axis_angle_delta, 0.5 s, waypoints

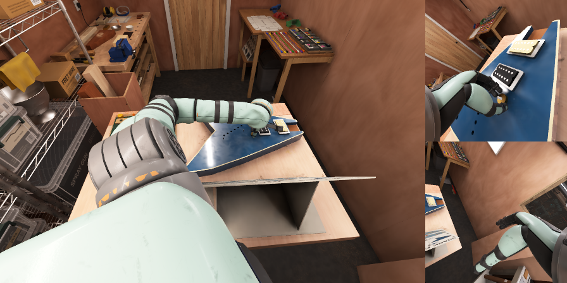R 340 38 574, 0 0 -100, 100 0 0, 81, tips 13 -10 103, 18 89 104, 3 90 105. L 439 441 60, 0 -2 -100, -63 -77 2, 22, tips 12 -22 104, 20 -56 105, 5 -57 105. Base. Head 60 49. Camera 31 71 604, 32 57 -75, 87 -50 0

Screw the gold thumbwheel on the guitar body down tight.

right position: 0.1 0.0 0.0; rotation: 0.36 0.92 0.18 0.1
left position: 0.0 0.0 -0.4; rotation: 0.02 0.02 1.00 38.2; gripper: 2.2; thumb: 0.0 0.0 0.0; index: 0.0 0.0 0.0; middle: 0.0 0.0 0.0
base: 0.0 0.0 0.0
head: -0.1 -0.1
